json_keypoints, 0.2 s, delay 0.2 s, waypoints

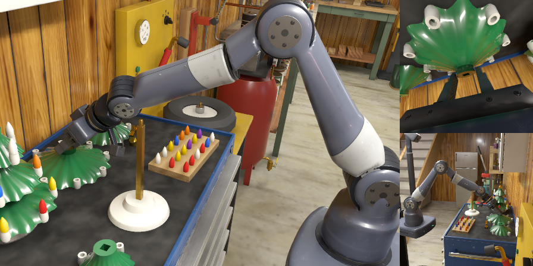R 710 205 61, 70 9 -71, -12 99 1, 41. Base. Camera 89 762 529, 40 -79 -46, -87 -49 9
{"arm": {"points": [625.8, 194.5, 146.3, 713.5, 175.1, 61.1, 706.4, 235.3, 61.7]}, "base": [0.0, 0.0, 0.000]}

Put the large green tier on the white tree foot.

{"arm": {"points": [625.0, 194.6, 146.4, 712.1, 181.1, 61.3, 706.4, 229.7, 61.7]}, "base": [-0.1, -0.3, 0.000]}
